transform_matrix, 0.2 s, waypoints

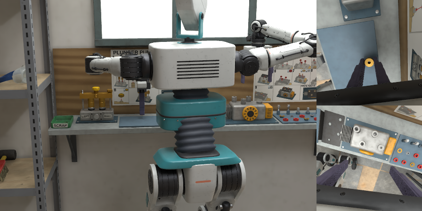R 311 -401 221, 0 0 -100, 0 -100 0, 128. L 508 135 39, 0 0 -100, 99 -13 0, 27. Base. Camera -1679 457 631, 95 -18 -25, -19 -98 -1
right matrix: 1.000 0.000 0.000 0.311 0.000 -1.000 0.000 -0.401 0.000 0.000 -1.000 0.221; gripper: 0.128
left matrix: 0.131 0.991 -0.002 0.508 0.991 -0.131 0.001 0.135 0.001 -0.002 -1.000 0.039; gripper: 0.027
base: 0.000 0.000 0.000

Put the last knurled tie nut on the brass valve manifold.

right matrix: 1.000 0.000 0.000 0.311 0.000 -1.000 0.000 -0.402 0.000 0.000 -1.000 0.221
left matrix: 0.131 0.991 -0.004 0.508 0.991 -0.131 0.000 0.135 -0.001 -0.004 -1.000 0.080; gripper: 0.000
